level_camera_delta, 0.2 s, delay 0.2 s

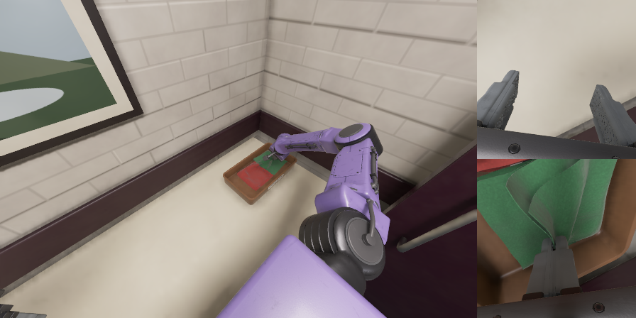R 209 689 690, 0 88 48, -67 -35 65, 2. L -468 493 4, 0 100 0, -100 0 3, 80. Base. Head -43 46. Camera 755, 0 72 70, 100 0 0

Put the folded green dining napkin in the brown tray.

R514512487502499502498 L500500500 B500500500
